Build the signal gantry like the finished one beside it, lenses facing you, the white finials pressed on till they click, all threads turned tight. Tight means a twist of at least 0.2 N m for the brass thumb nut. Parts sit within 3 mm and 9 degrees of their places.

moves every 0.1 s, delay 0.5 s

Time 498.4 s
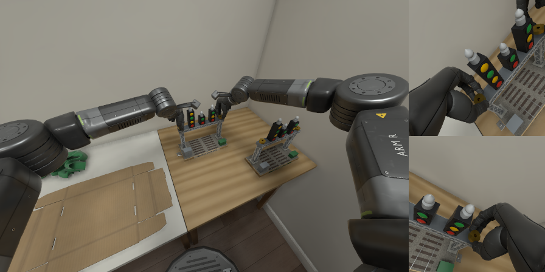C544 R521603395493600501473497596014t507532623i525559625m509563625r491540558l479540552e584536314 L473603374506600503501503400012t524467623i524438626m504442624r490458557l478459552e412553294 E490540

hold
hold
hold
R500499499500500500500 L500499499500500500500
Rt514537482
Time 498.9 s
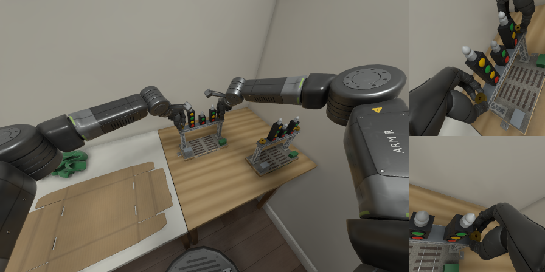C544 R521603395493600503495497600015t513531624i525558624m506564626r490541557l478541551e580532315 L473603374507600502481503402013t522468624i524437626m506443624r490457556l478459551e409554293 E490540

hold
hold
R500499499500500500500 L500499499500500500500
hold
hold
hold
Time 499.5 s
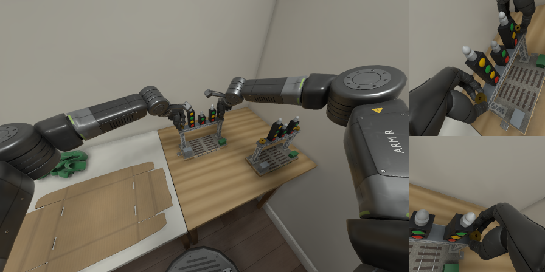C544 R521603395493600503494497600015t514532624i524559625m506564625r490543556l478542550e580533315 L473603374507600502481503402013t522468624i524437626m506443624r489457556l478459551e409553293 E490540

R501498500t510527489i498490496m500485493 L501498499t493475490i498516495m500505498
Rt503508498i499497499m500495498 L502498499500500500500t496493498i499505499m500502499
R501498501500500500500t500499500i500501500m500501500 L502498499500499500500t500501500i500499500m500499500
R501498501500499500500t500499500i500502500 L502498499500499500500t500501500i499499500
R501498500500497500500t501499500i500502500m500502500 L502498499500498500500t499501500i499498500m500498500
R501498499500494500500t501500499i500502500m500503500 L502498499500496500500t499502500i499498500m500497500
R501498499500484500500t501496499i500505500m500505500r500499502l500499501 Lt497504499i500495499m501492500r500501502l500500502
R501498500500474500500i500507501m500502500r500500504l500499503 L501499498500498500500t495504500i500497499m501491501r500501504
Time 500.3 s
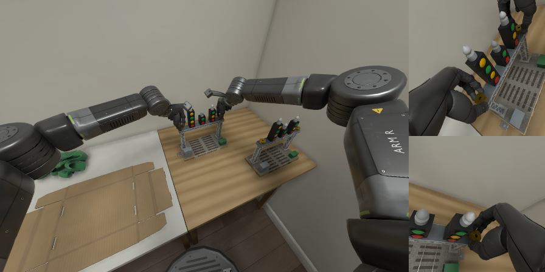C544 R521603395493600502493497600016t515531624i524559625m506565626r490543556l478542550e580533315 L473603374507600501482503402014t522469624i525436626m505442624r489457556l478459551e409553293 E490540

R501499499500468500500t500498500i500505500r500499503l501498506 Lt495503500i500499499m501491501l501502505
R500499498501467500500m500499500r500498506l500500504 L499499499500498500500t496501501i500501500m500497501r500501506l500501503
R499499498501466500500t500501501r500498505l500500502 L499499499t498499500l501503504
R499499498500466500500r500499505l500500502 Lm500502500r500501505l501501503
R499499498500466500500r500500502 L499499498500499500500t499499500r500500502
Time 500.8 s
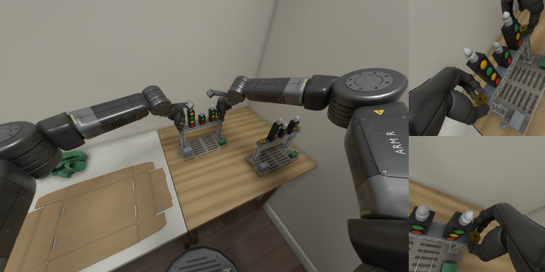C544 R521603395493600501482497598024t515527624i524563625m506568626r490543556l478541551e582535315 L473603374507600502487503401022t521473624i524433626m505438624r489458556l478459552e410553293 E490540

R500499499501469500500r500500502 Lr500500502
R500499499501479501500l500500502 Ll500500501
hold
R500498498500498500500
R500498498
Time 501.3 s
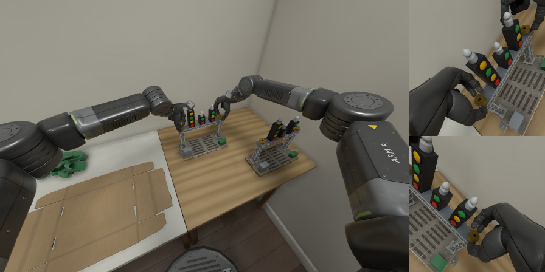C544 R521603395493600497431497573028t515525624i524568625m506569626r490540564l478540556e585547315 L473603374507600502489503401028t516475624i524432625m506431625r490460564l479462558e410553293 E490540

Rl501499501e497496500
hold
hold
hold
Rt500506500i500497501m500495500 L500499499
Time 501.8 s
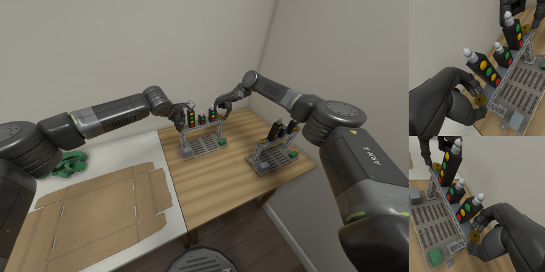C544 R522603395493600495413496549028t515525625i524568625m506569626r490540566l478540559e579553317 L473603374507600502490503401027t515474624i524432625m506432625r490460566l478461559e410553293 E490540

R499498499500501499500
R499498499500502499500t500506500i500496501m500494500
R499499498501504499500t500501500i500494500m500499500
R500499498501510500500i500493499
R500499498500516500500i500492499
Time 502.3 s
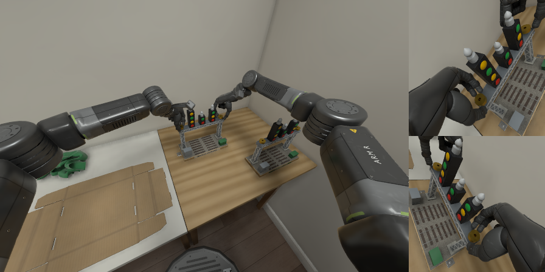C544 R522603395493600495413496549028t515525625i524568625m506568626r490540566l479539560e579551317 L473603374507600502490503401027t515474624i524432625m506432625r490460566l478461559e410553293 E490540

R500499498500520500500t502516496i498493498m500491497r500500499l500500499
R500498499500520500500t503528490i497489496m500486494r500500497l500500497
R500498499500520500500t504526491l501500497
R500498500500520500500t506528489i497487495m499486494r500500497e502483497
R500498500500520500500t508531487i497486494m499484493r500500497l501501497
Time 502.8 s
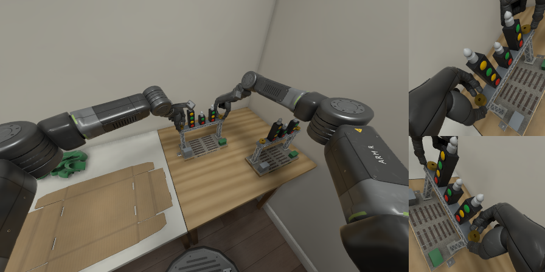C544 R522603395494600496418497558020t515529625i525562626m506565626r490540566l479539560e581550317 L473603374507600502490503401027t515474624i524432625m506432625r490460566l478461559e410553293 E490540

R500498501501521500500t510535484i497484493m499482491r500500497
R501498501501521500500t513538482i496483493m499480490r500500497l500500498
R501498501500521500500i496485493r500500497l500500498
R501497502500521500500t517537482l500500498e489484501
R501497501500521500500i496484493r500501498l500501498
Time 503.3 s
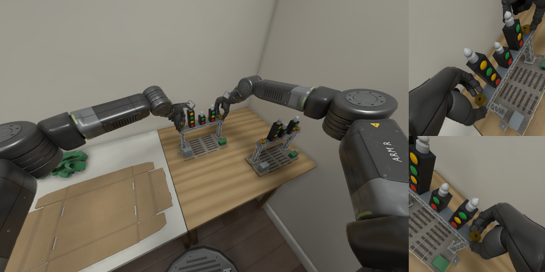C544 R521603395493600498443497582015t510531624i524560625m506564626r490540563l479539557e586544315 L473603374507600502490503401027t515474624i524432625m506432625r490460566l478461559e410553293 E490540

R499497500500520500500t518537482i496483493m502483492
R498497500501519499500t517536482i495480491m502487494r499501499l500501499e489498503 Le501500500
R497497500501513499500
Rt519536482i494479491m500486493r499501499l500501499
R497497500500502500500
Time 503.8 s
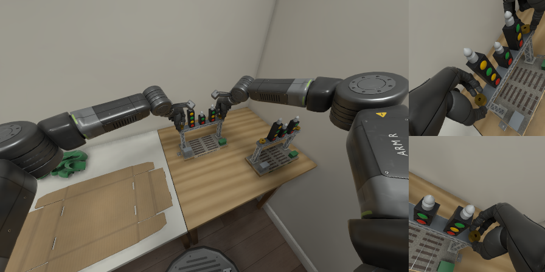C544 R522603395492600501474497597012t508533623i525560625m503559624r491540558l479540553e583535314 L473603374507600502490503401027t515474624i524432625m506432625r490460566l478461559e410553293 E490540

Rt521536482r500501499
hold
R497497499t512520494i496489496m499493497 L499494499t500502500i500498500m500498500
Rt499500500i499500500m499500500 L499484499
Rt500499500i500501500m500501500 L499473499
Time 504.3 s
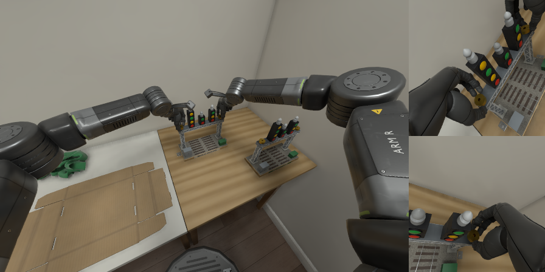C544 R522603396493600503495497600011t507534623i527560625m506560624r490541557l478542551e580533315 L473603374507600502490503401027t515474624i524432625m506432625r490460566l478461559e410553293 E490540

R497497499t501499500i500502500m501501500 L498464499
R497492499t502499500i500502500m501502500 L492461502e500480499
R497483498t502499500i500503500m500502500 L482462508e499480498
R498472499t506492500i499508500m500509500r500499504l500499503 L470471515
R500464499t507493500i498507500m500508500 L460483520
R506465506t506495500m500505500r500498504l501498506 L456494522
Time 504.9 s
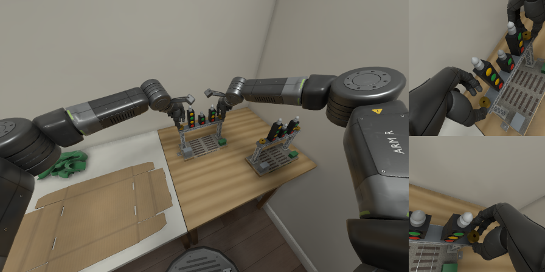C544 R522603395493600503496497600015t505531623i527561625m506561625r490542556l478542551e580533315 L473596374507600502490503401031t515476624i524430625m506430625r490460566l478461559e410551293 E490540

R516472518t504499500i498501500r500499505 L454498524
R525487529t502500501l500500503 L458499522
R530501534i499500500r500501503l500500502 L463500520
R531513535r500500502l500500502 L474499514501499500500
R531518535t501501500r500500502 L487499506
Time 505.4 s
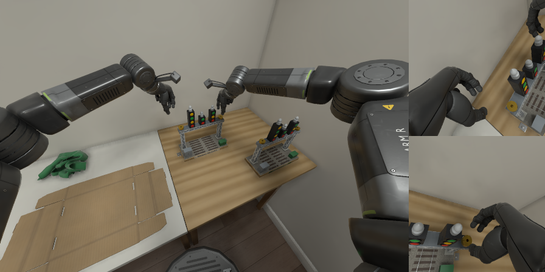C544 R521592396493600503496496600031t511524624i526569625m506570625r490541560l478541554e581530314 L460582381507600502490502401031t515476624i524430625m506430625r490460566l478461559e408544292 E490540

R528518532 L497498500
R525516528
R518512520
R509506509
hold
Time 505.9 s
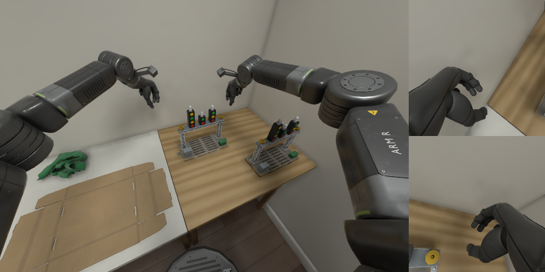C544 R535590412493600502496497600032t514523624i524570625m506570625r490540565l478540559e578535316 L442582391507600502490503401031t515476624i524430625m506430625r490460566l478461559e409546292 E490540

R500498498
hold
R500499498500500500500
hold
hold
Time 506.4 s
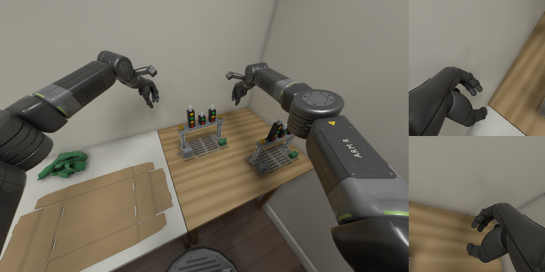C544 R544597423493600503496497600031t515524624i524570625m506570625r490540566l478540559e567547320 L442582391507600502490503401031t515476624i524430625m506430625r490460566l478461559e409546292 E490540

hold
hold
hold
hold
hold
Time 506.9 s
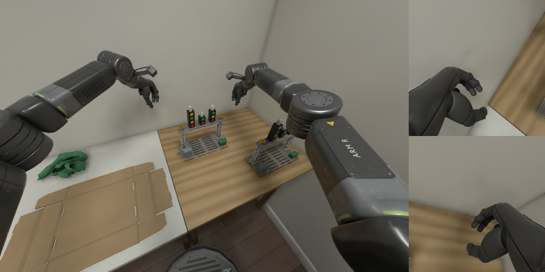C544 R544597423493600503496497600031t515524624i524570625m506570625r490540566l478540559e566547320 L442582391507600502490503401031t515476624i524430625m506430625r490460566l478461559e409546292 E490540

hold
hold
hold
hold
hold
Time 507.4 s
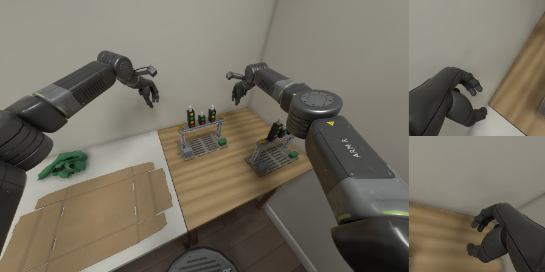C544 R544597423493600503496497600031t515524624i524570625m506570625r490540566l478540559e566547320 L442582391507600502490503401031t515476624i524430625m506430625r490460566l478461559e409546292 E490540

hold
hold
hold
hold
hold
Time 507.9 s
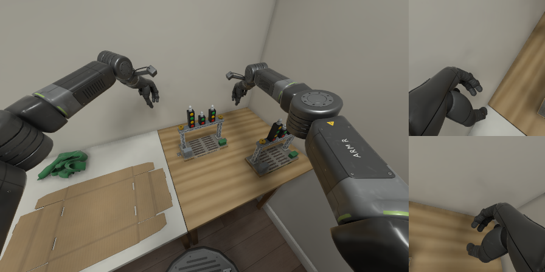C544 R544597423493600503496497600031t515524624i524570625m506570625r490540566l478540559e566547320 L442582391507600502490503401031t515476624i524430625m506430625r490460566l478461559e409546292 E490540

done
